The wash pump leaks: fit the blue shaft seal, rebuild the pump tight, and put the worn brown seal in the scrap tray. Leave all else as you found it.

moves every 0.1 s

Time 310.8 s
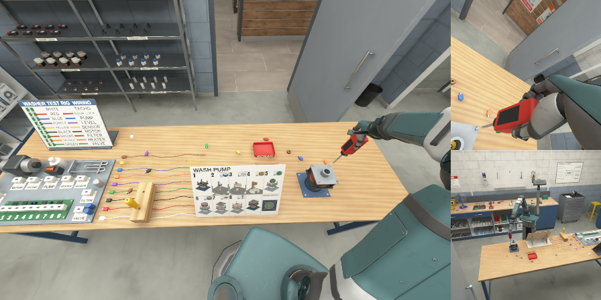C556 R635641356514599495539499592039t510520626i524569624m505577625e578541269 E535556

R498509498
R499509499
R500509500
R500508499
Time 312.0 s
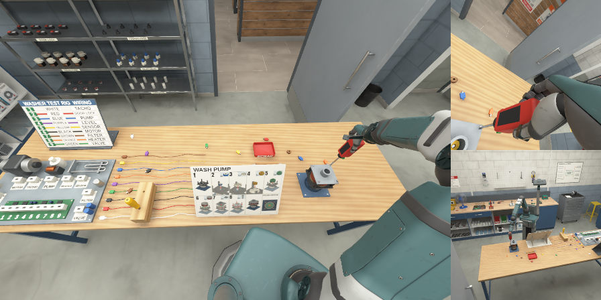C556 R635646356514599496539498592038t508520626i524568624m505577625e579542271 E535556

hold
hold
hold
hold
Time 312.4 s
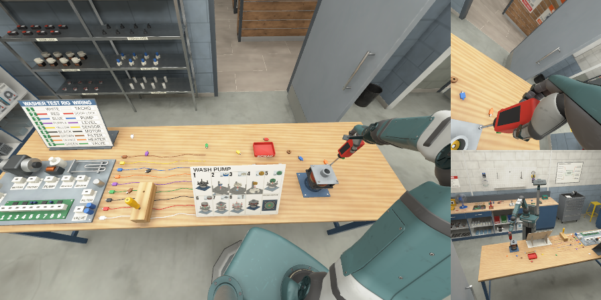C556 R635646356514599496539498592038t508520626i524568624m505577625e579542272 E535556

hold
R501510499
R501509500499501501500
R502509500
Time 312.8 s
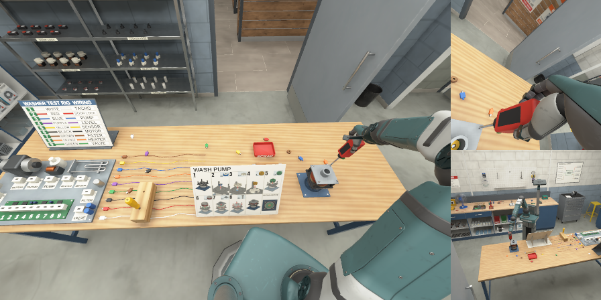C556 R635646356514599496540498592038t506520626i524568624m505577625e580543272 E535556

R502509500499501502500
R501509499499502502500
hold
R501509499
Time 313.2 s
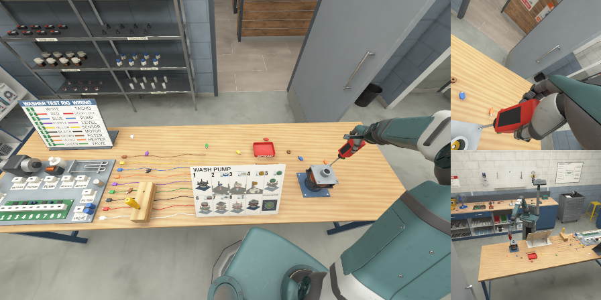C556 R635646356513599495541499591038t506520626i524568624m505577625e580543272 E535556

R501509499499501501500
R501508499500502502500
hold
R500508498499502502500
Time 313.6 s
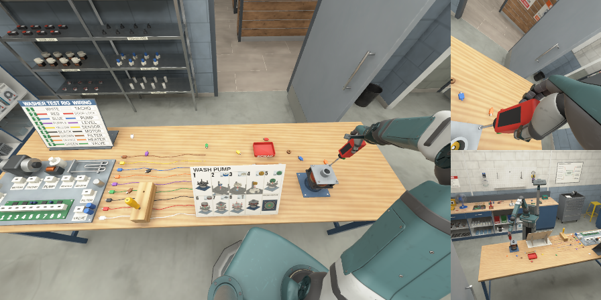C556 R636647356512599496543499590038t506520626i524568624m505577625e580543272 E535556

R501508498
hold
R500508499500501501500
R500508499500502502500
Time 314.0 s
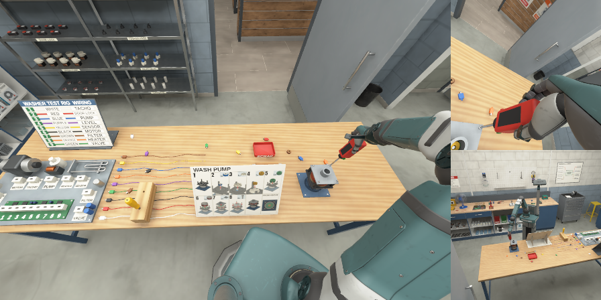C556 R636647356511599496544499590038t506520626i524568624m505577625e580543272 E535556

hold
R501508499499501501500
R501508499499501501500
R502508498499502502500t521537491
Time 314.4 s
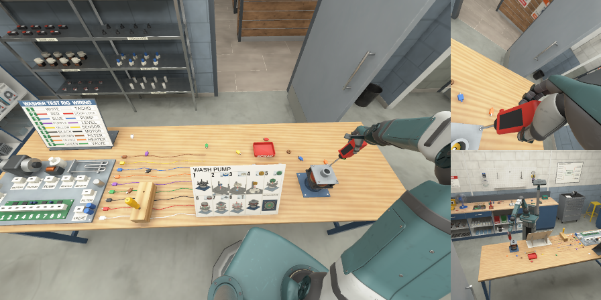C556 R636647356510599497545498589037t498521624i524566623m507579624e580543272 E535556

Rt526535492
R505507494498502502500t526535493
Rt526535493
hold
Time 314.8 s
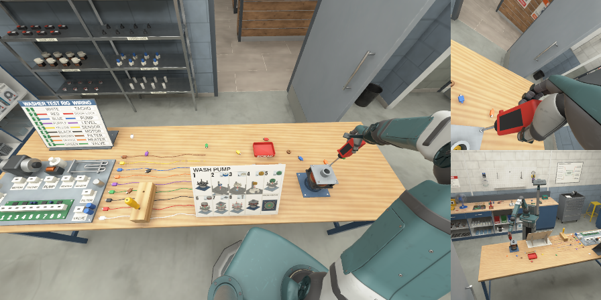C556 R635647357510599497545498589038t499520624i525566623m507580624e580543272 E535556

Rt526535493i497487496
R506504493
R506498493
R504494495499501500500
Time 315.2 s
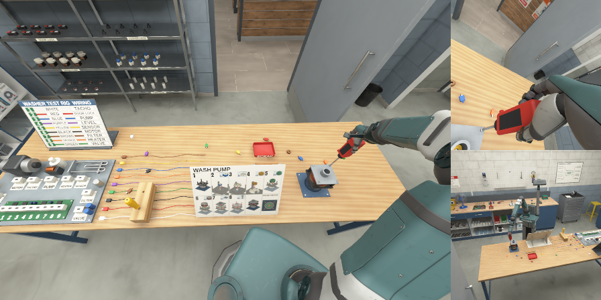C556 R635647356509599496545499589039t502519625i524567624m507579624e579543272 E535556

R501491496498497498500
R498489497497494496500
R497486498497493495500
R496484497498493495500
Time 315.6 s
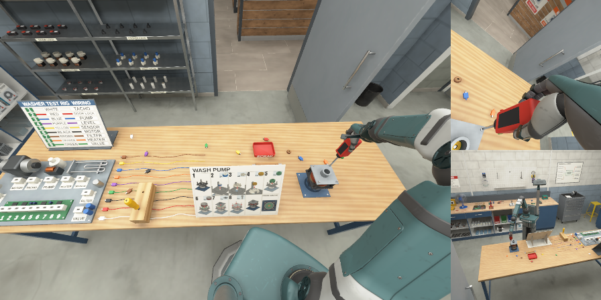C556 R631646357516599494534501594040t507519626i524568625m507579625e577542271 E535556

R495483497499493495500
R497483497499495496500
R500483497500498498500
hold
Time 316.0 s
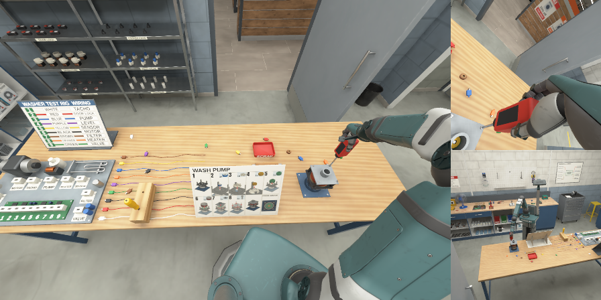C556 R629646357521598493527502596040t512519627i524570625m506579625e576542270 E535556

hold
R500484497501499498500
R497484497501497496500
R495484497501496496500
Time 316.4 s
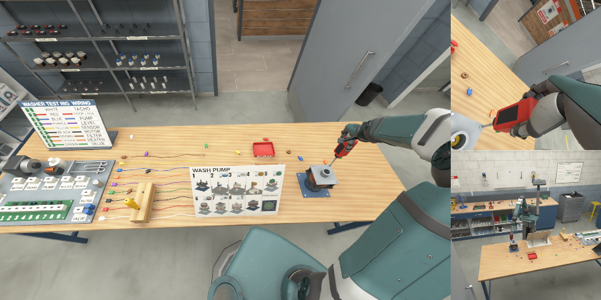C556 R629646356524597493522501597040t514519627i524570625m506578626e575541270 E535556

R494485498501496496500
hold
Rt501537490
Rt490537489
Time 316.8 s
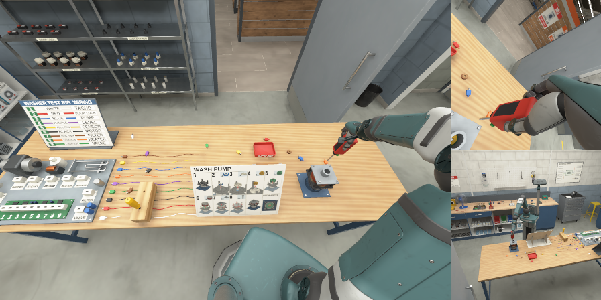C556 R628642357527596495520500598037t525520627i523571625m504572624e575540269 E535556

R503501500t485538489i498482494
Rt486538489
Rt489539488m501481492
R499498499t496538489i499483495m501479492
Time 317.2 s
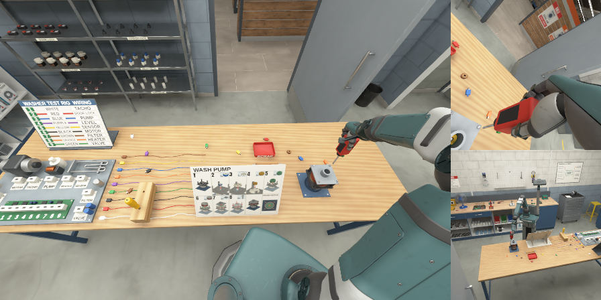C556 R629642357527596495520500598038t510520626i523570624m505577625e575540269 E535556

hold
hold
R500487498
R501477495500501500500
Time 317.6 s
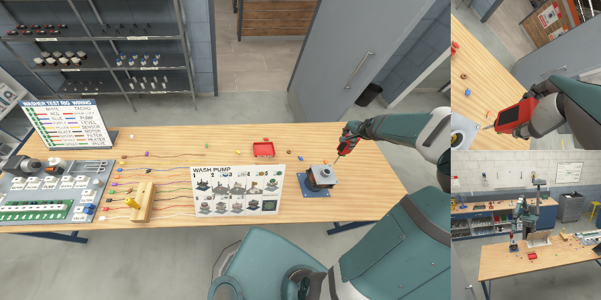C556 R628639356527596495520500598038t509520626i524569625m506577625e574539268 E535556

R504477487501504501500
R506485479501507503500
R509493474502511505500
R510501472503513506500
